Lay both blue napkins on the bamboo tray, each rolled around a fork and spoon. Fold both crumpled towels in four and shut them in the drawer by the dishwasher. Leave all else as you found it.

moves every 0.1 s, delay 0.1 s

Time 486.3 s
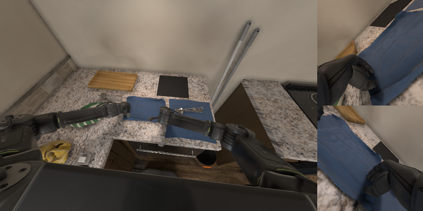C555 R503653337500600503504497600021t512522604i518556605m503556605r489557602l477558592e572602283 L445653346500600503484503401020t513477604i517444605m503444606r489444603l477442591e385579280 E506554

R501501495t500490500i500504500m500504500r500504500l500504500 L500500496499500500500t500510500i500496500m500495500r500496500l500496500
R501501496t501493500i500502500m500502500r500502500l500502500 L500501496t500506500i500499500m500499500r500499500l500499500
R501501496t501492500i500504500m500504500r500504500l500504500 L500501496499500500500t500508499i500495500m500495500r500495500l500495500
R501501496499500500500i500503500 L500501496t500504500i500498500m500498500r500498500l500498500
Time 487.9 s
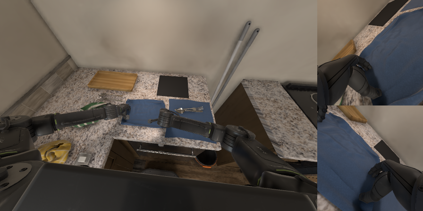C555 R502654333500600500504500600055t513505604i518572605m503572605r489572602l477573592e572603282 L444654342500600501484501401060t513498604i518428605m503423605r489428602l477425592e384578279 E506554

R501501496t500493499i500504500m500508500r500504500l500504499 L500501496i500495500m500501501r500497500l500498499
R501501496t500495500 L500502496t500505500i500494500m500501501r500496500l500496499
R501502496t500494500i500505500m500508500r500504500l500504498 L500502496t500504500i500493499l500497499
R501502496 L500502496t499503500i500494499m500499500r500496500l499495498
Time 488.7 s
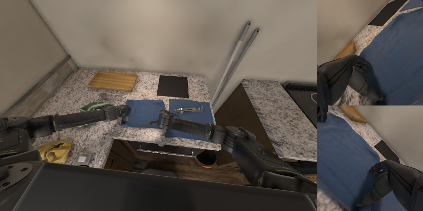C555 R502654332500600501504499600075t513494604i518580605m503583605r490580602l477578591e573603281 L444654341500600502484502401072t513504604i518419605m503420605r489420602l477420590e383578278 E506554

R501502496t500497500i500503500m500507500r500504500l499505498 L499502496t500504500i500497500m501494501r500497500l500496498
R501502496i500503500m500507500l500504498 L499502496t500506499i500497500m500493500r500497500l499496498
R501502496t500497499i500504500m500506500r500504500l500504498 L500502496t500507498i500496500m500492500r500496500l499496498
R501502496t500496498m499506500l500503498 L500502496t500508497m499492499
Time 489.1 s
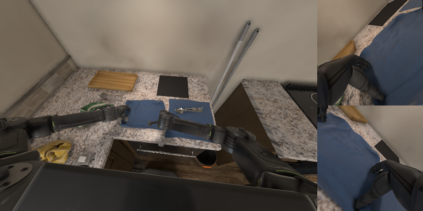C555 R502654331500600501504499600081t513493604i518584605m504588605r490584603l477583588e573604281 L443654340500600501484501401077t513505605i518415606m504416606r489416602l477418589e383578277 E506554

R501502496t500495498i500502500m499505500r500503500l500503498 L500502495t500509496i500498499m499491499r500496500l500496498
R501502496 L500502495t500509497i500497499m499491499l500496498
R501501496i500502499m500503500r500503500l499504498 L500501496t500503499i500495498m500493499r500496500l500496498
R501501496t500500501 L500501496t499498501i500495498
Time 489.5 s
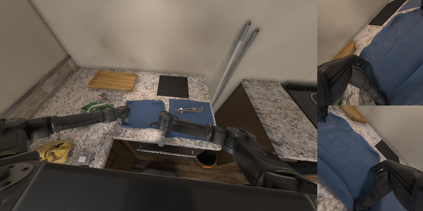C555 R502654330501600501504499600081t513488602i518587605m503593605r490588603l477584588e573604280 L443654338500600502484502401081t513514602i518414605m503407605r489412602l477414587e383578277 E506554

Rt500501501i500503499m499500500l499504498 Lt500497502m500498500
Lm500501500
Ri500504499m500497501 Lt500497501i500496498
Ri500501500m500497501 L501501499m500503500
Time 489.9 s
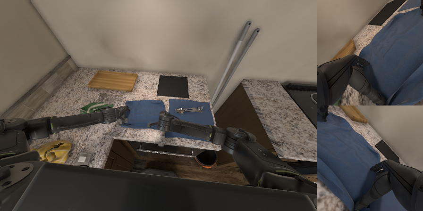C555 R502654329501600501504499600081t513489603i518589604m503595605r489590603l476588586e573604280 L443654338500600501484501401081t513513602i517412605m503405604r489409602l476412586e382578276 E506554

Rt500501500m500496501 Lt500497502m500503501
Rm500495501 Lm500504501
Rm500494501e502488511 Lt500496501i501498499m500504501
Rm500494501 Li500499500m500505501
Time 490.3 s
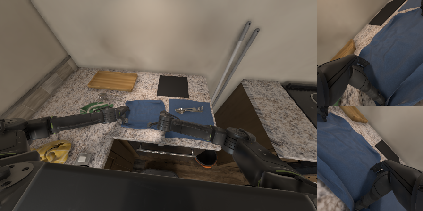C555 R502654329501600501504499600081t513489603i518589604m503593605r489590603l476588586e573604280 L443654338500600502484502401081t512512603i517412604m503407605r489409602l476412586e382578276 E506554

Rm500494501 Lt501496502m500505501
Lm500505501
Rm501495501 Lm500505501
Lm500505501
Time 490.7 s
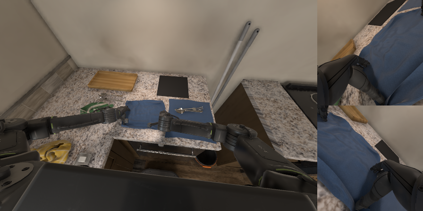C555 R502654329501600501504499600081t513490603i518589604m503591605r489590603l476588586e574601283 L443654338500600502484502401081t512511603i517411604m503409605r489409602l476412586e382578276 E506554

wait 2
Rt501501500
Rm500495501
Rt501502500 Lm500503501
hold
Rt500502500m500496501
Rt500502500 Lt501498500
Lm500503501
Rt500502500
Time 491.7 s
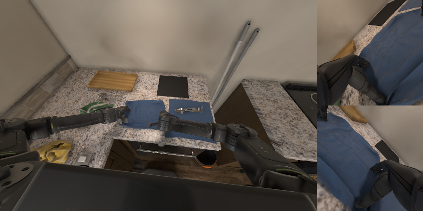C555 R502654329501600501504499600081t513493603i518589604m504589605r489590603l476588586e574601283 L443654338500600502484502401081t513510603i517411604m503411605r489409602l476412586e382578276 E506554

Rt500501500
Rm500497501
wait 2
Lt500500501
Rt499500500
Lt500499501m500502501
hold
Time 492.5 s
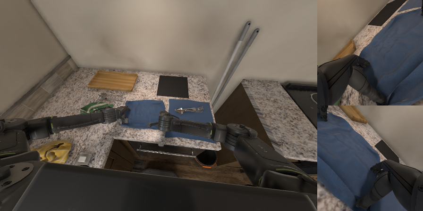C555 R502654329501600501504499600081t513493603i518589604m504589605r489590603l476588586e574601283 L443654338500600502484502401081t513510603i517411604m503411605r489409602l476412586e382578276 E506554

Lt500498500
Rm499498501
L500502499499500500500
Lt499499500
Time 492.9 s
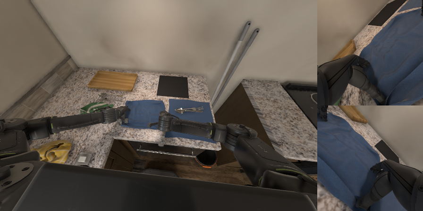C555 R502654329501600501504498600081t513493603i518589604m503589605r489590603l476588586e574601283 L443654338500600502484502401081t513509603i517411604m503411606r489409602l476412586e382578276 E506554

R501502499 Lt499500500
Rm500498501 Lt499501500
Rt501500500
Lt500501500
Lm500501500
Lt500501500
Lt500502499
Lt500503499
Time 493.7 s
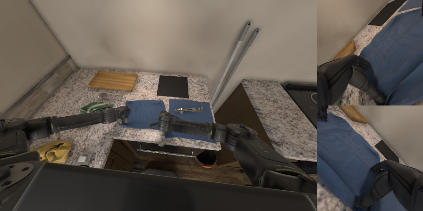C555 R502654329501600502504498600081t513493603i518589604m503589605r489590603l476588586e574601283 L443654338500600502484502401081t512510603i517411604m503411605r489409602l476412586e382578276 E506554

hold
Lt500502499
Lt500499500
Lt500498501
hold
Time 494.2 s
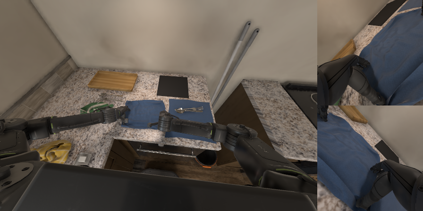C555 R502654329501600502504498600081t513493603i518589604m503589605r489590603l476588586e574601283 L443654338500600502484502401081t512512602i517411604m503410605r489409602l476412586e382578276 E506554

hold
R499489499502500501500e503468526 L501489499
R499479498504500501500t500504502i500497501m500495501r500497500l500498501e502443543 L501478499t500499500r501501500
R501473499505500501500t500500501i500499500m500499500r500500499l500499500e501434546 L501472500
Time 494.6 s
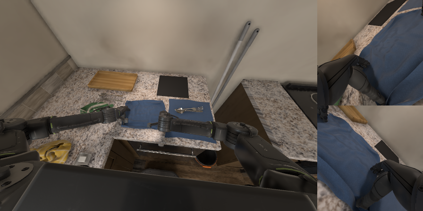C555 R502652329500600503503497600081t513493603i518589604m503588606r489590603l476588586e574600284 L443653338500600501484501401081t512511603i517411604m503411605r489409602l476412586e382578276 E506554

R503476500504501500500t499500501i500498501m500499499r500498500l500498501e498446533 L501475500t500498501i500502501m500502500r500503500l500502501
R503482503t499497500m500501499e496463520 L500483501
R502487506t499501501i500495501m500499500r500497500e495475513 L501489503t500495501
R501492511499500500500t500505501i500498501m500501500r500496500l500497502e494478511 L501494507t500496501i500503501m500499500r500504500l500502501
